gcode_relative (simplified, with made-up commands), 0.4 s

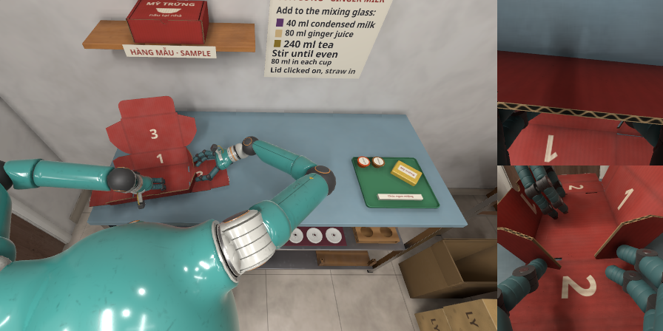R 472 -152 39, 5 90 -44, 100 -6 1, 66, tips 0 -43 146, 12 45 147, -12 34 147. L 441 39 22, 43 -7 -90, 4 100 -6, 75, tips 0 47 145, 12 -45 147, -12 -45 147. Base. Camera -121 -193 833, 57 -16 -80, -24 -97 2

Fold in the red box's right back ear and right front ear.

T1 G91 G1 X1.1 Y3.5 Z1.4 A0.0 B0.0 C0.0 S71.5
T1 M100 (thumb) 0.0 -3.9 0.1
T1 M100 (index) 0.0 2.7 0.0
T1 M100 (middle) 0.0 1.3 0.4
T2 G91 G1 X0.0 Y0.0 Z0.0 A0.0 B0.0 C0.0 S59.8
